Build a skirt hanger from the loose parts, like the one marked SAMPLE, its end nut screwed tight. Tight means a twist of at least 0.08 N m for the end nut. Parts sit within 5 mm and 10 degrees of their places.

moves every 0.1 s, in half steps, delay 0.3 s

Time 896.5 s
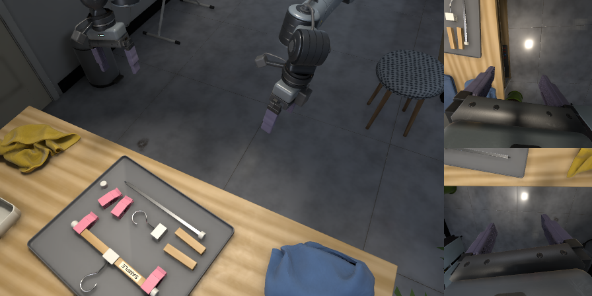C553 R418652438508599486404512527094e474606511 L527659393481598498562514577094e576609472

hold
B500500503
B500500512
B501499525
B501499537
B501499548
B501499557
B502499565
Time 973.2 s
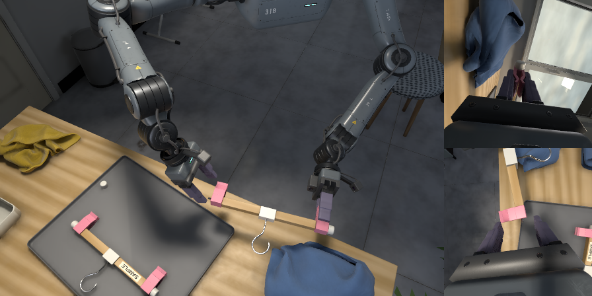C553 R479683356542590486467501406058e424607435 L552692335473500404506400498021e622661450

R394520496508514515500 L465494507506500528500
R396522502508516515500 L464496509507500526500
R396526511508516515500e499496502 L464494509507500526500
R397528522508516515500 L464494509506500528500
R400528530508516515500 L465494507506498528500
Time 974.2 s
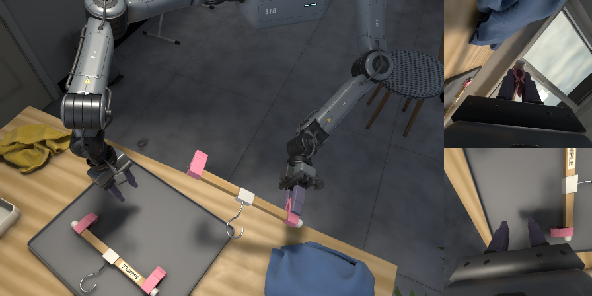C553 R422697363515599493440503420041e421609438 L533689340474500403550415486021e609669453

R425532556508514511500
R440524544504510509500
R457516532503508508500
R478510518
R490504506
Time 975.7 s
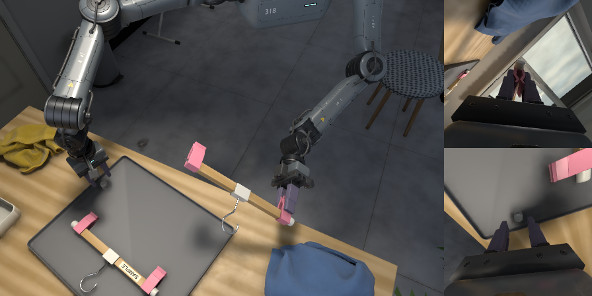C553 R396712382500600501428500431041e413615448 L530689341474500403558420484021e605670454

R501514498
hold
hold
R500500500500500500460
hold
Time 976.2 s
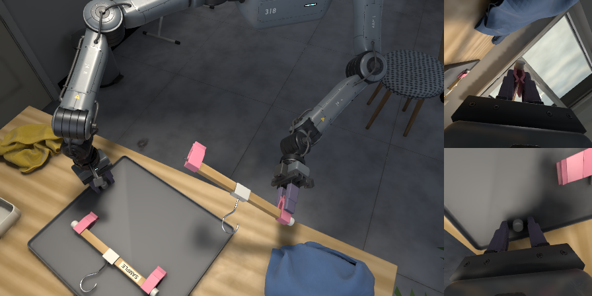C553 R396719381500600501428500431041e415619446 L530689341474500403558420484021e605670454

hold
hold
hold
hold
hold
hold
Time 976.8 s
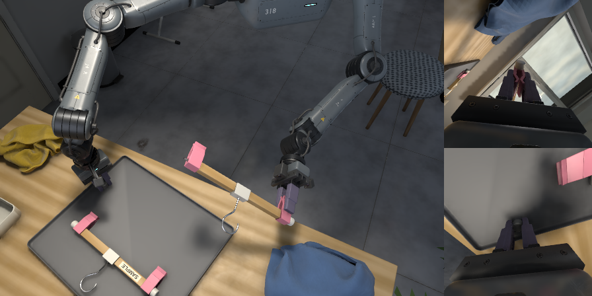C553 R396719381500600501428500431020e415619446 L530689341474500403558420484021e605670454

R501488498494496495500
R504474496488490487500
R507456495484482479500
R518438491480476472500
R538426483479478470500
R556422477480482468500
R569420474483486467500
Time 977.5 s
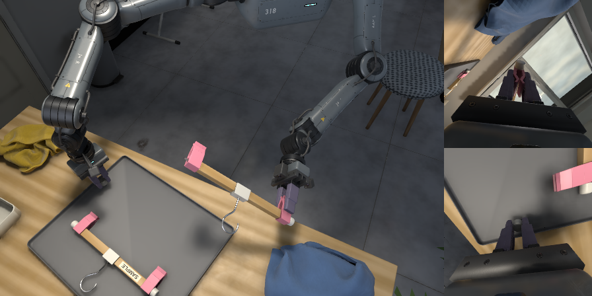C553 R398712380512599492435501424020e411618451 L529689341474500403558420484021e605670454

R571420475485488468500
R569422474486488470500
R567422473487488473500
R569422474486488475500
R569420474486486475500
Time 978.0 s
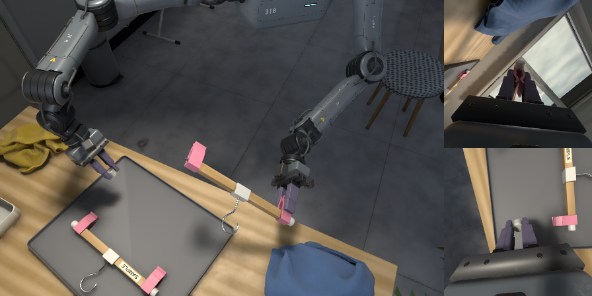C553 R414690374542588479449504414020e408616459 L530689341474500403558420484021e605670454

R566420475484484479500
R566422475485484481500
R565422477484482483500
R565422477482482487500
R564422476483482489500
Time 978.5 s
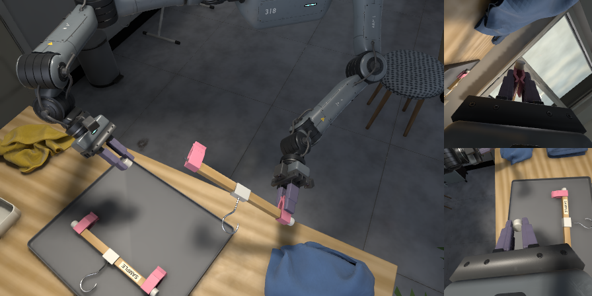C553 R433668367563573474461501408020e408614458 L529689341474500403558420484021e605670454

R564424476483480489500e513474478
R563428478482480491500
R562438479479478494500
R554472482474478498500
R545500487471476504500
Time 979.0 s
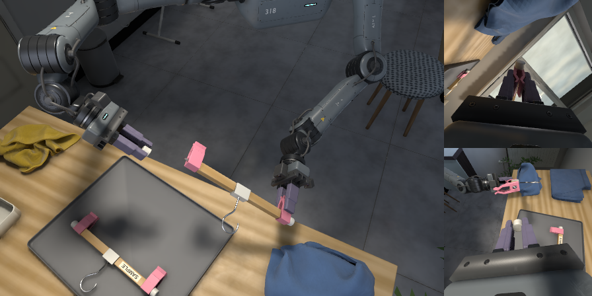C553 R451647361575561476478490403020e411610453 L530689341474500403558420484021e605670454

R534514490472480506500
R526514493477484506500
R513510496487492504500
R504504497495496502500
hold
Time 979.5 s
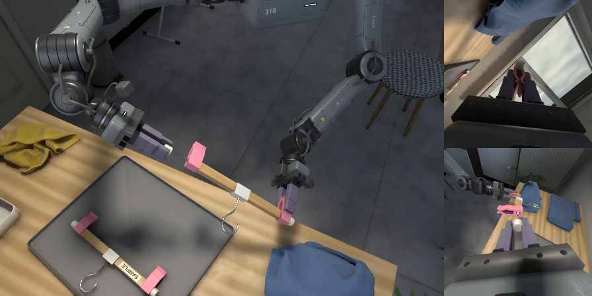C553 R463643357579557478498466406020e413608450 L530689341474500403558420484021e605670454

hold
hold
R503500499
R505500498
R507500499
R510502498
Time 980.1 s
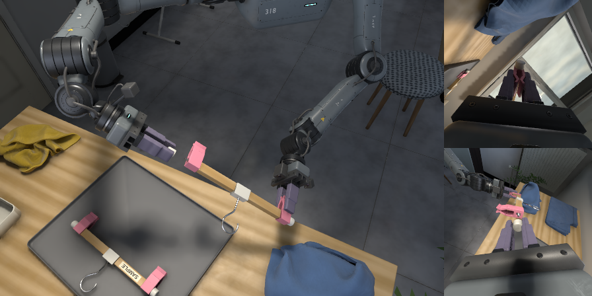C553 R464644356579557478502462407020e413608449 L530689341474500403558420484021e605670454

R510502498
R510502498499500502500
R510502498
R508504497
R508504497
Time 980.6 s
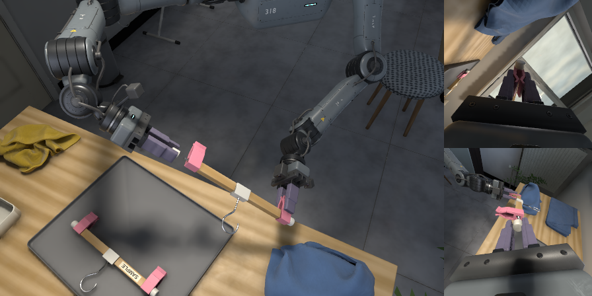C553 R467645356579558478502462407020e413608449 L530689341474500403558420484021e605670454

R508504497
R508504497
R508506497
R507506499
R507506499
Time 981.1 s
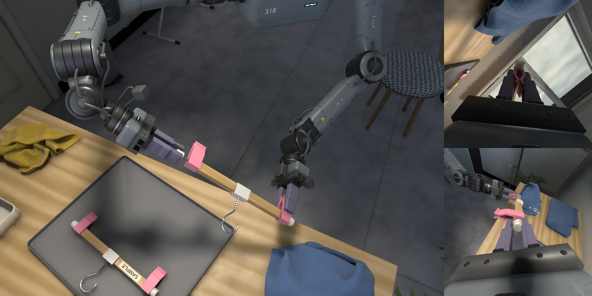C553 R469646355578558478502462407020e413609449 L529689341474500403558420484021e605670454

R505504498
hold
hold
R501500498534526490500
R501500498570552481500
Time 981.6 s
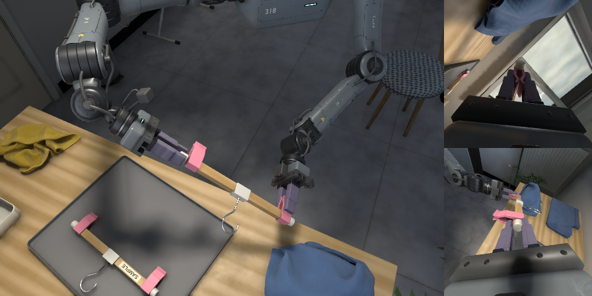C553 R471647355578558478502462407020e413609449 L530689341474500403558420484021e605670454

R501502498581560478500
R500502500581560478500
R500500500581562478500
R501500498582562479500
R501500498581562478500
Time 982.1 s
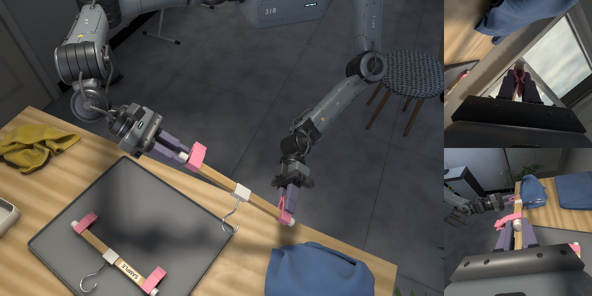C553 R471647355578558478466511407020e414610448 L530689341474500403558420484021e605670454

R501502498581562478500
R500502500583562477500
R500502500583562477500e499500502
R501500498581560478500
R501500498581560478500
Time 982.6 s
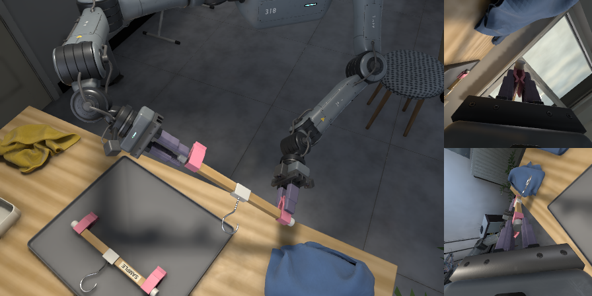C553 R471647355579558478438574473020e414612448 L530689341474500403558420484021e605670454

R501500498582562479500
R500502500582560479500
R500502500582560479500
R500502500582560479500
R501500498583560477500
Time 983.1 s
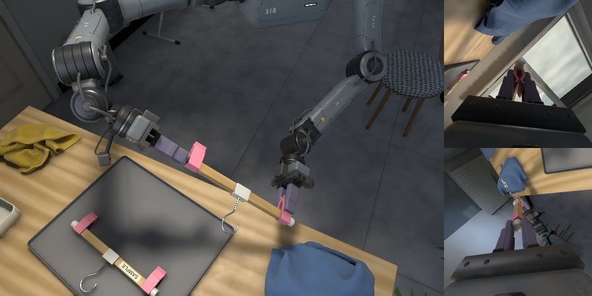C553 R471647355579558477467570564020e414613447 L530689341474500403558420484021e605670454

R501500498583560477500
R500500500582560479500
R500500500582562479500
R502502501581562478500
R501500498581562476500e499504502
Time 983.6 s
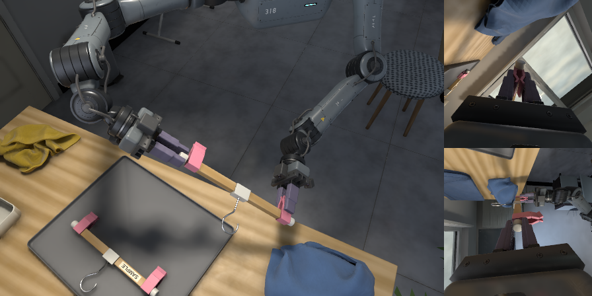C553 R471647355579558478526502597020e415615446 L530689341474500403558420484021e605670454

R501500498581560476500
R501500498581560478500
R501500498581562478500
R501502498582562479500
R500502500582560479500
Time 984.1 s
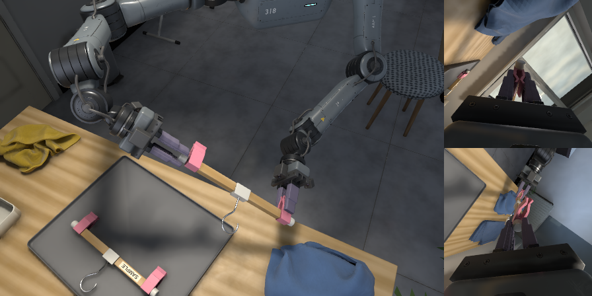C553 R471647355579558478561433542020e415617445 L530689341474500403558420484021e605670454

R498502499578558479512
R498500499555542485500e498500504
R500500500528522494500
R500500500512508499500
hold
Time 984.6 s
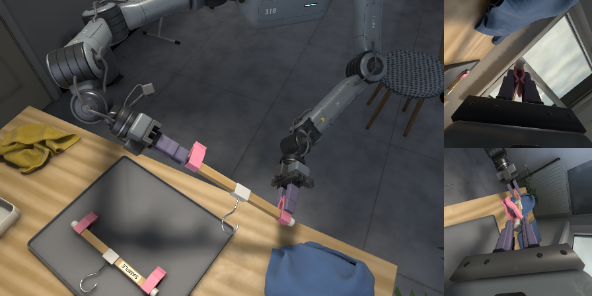C553 R471647355579557478543423453020e416619444 L530689341474500403558420484021e605670454

hold
hold
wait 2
R501500498464474509500
R501500498430448519500
R500500500419440524500
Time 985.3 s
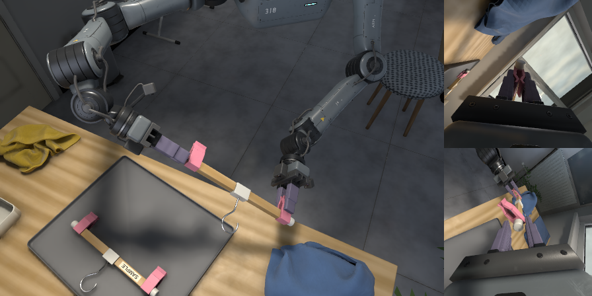C553 R471647355578558478539426445032e416619444 L529689341474500403558420484021e605670454

R500500500419440524500
R500498500417438523500
R500500500417438523500
R500500500419440524500
R500500500419440524500
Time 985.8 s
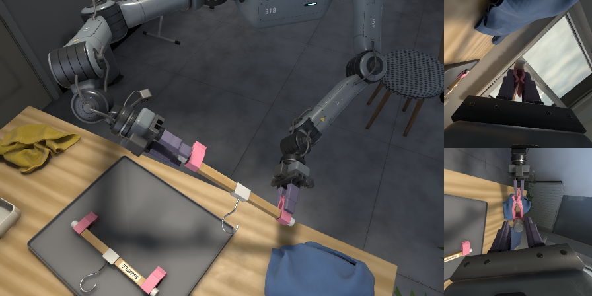C553 R471647355578558478561422512032e415618445 L529689341474500403558420484021e605670454

R500500500417438523500
R500498500417438523500e496486507
R498500499419440524500
R498500499417440523500
R500500500417438523500
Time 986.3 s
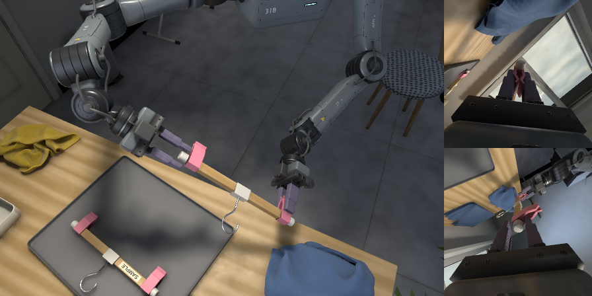C553 R471647355578558478542477588032e415617446 L530689341474500403558420484021e605670454

R500500500419438524500
R501500498419440524500
R501498498417440523500
R500500500417440523500
R500500500419438524500
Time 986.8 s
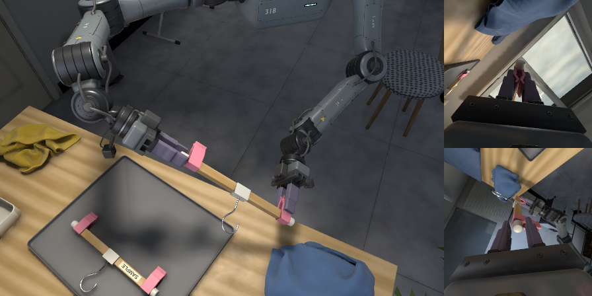C553 R471647355578558478484553583032e414614447 L530689341474500403558420484021e605670454

R500500500419438524500
R501500498417438523500
R498500499417440523500
R500498500417440523500
R500500500419438524500
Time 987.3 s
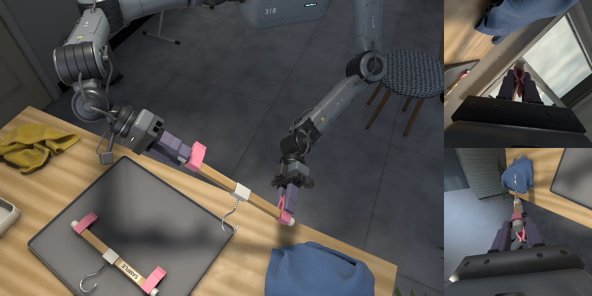C553 R471647355578558478441580502032e414613447 L530689341474500403558420484021e605670454

R500500500419438524500e499490502
R500500500418438521500
R500500500418440521468
R498500499419440524500
R500500500424444522500
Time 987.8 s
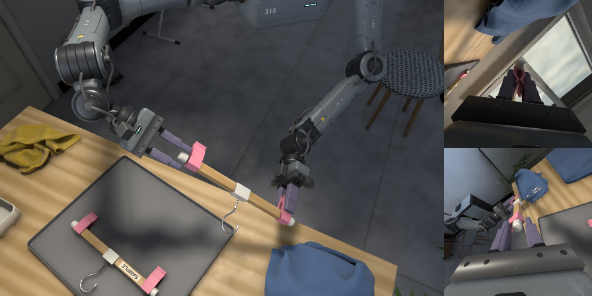C553 R471647355578558478452533419032e414611448 L530689341474500403558420484021e605670454

R501498498453464514500
hold
R500500500497498501500
hold
hold
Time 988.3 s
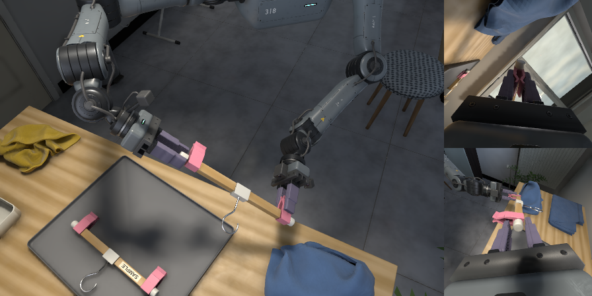C553 R471647355578558478498466406024e413610448 L529689341474500403558420484021e605670454

hold
R501500498534526490500
R500500500568550480500
R500500500581560478500
R500500500581562478500e498500504
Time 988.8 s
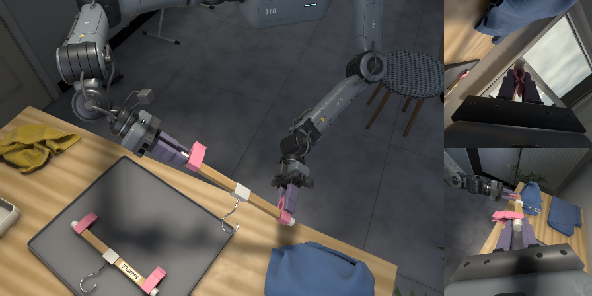C553 R471647355578558478497468405020e413610448 L530689341474500403558420484021e605670454

R499500497581562478500
R499500497581560478500
R499500497581562478500
R500500500581562478500
R500500500581562478500
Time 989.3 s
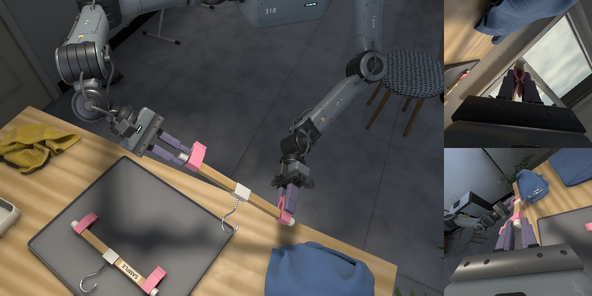C553 R471647355578558478447544427020e414611448 L529689341474500403558420484021e605670454

R498500499581562478500
R498500499582560479500
R500502500582560479500
R500500500582560479500
R500502500582560479500
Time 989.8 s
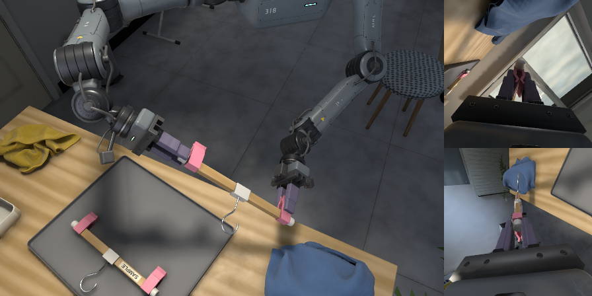C553 R471647355579558478444582514020e414613447 L529689341474500403558420484021e605670454

R500502500582560479500
R500500500582560479500e499500497
R500500500582560479500
R500500500582560479500
R500500500581560478500
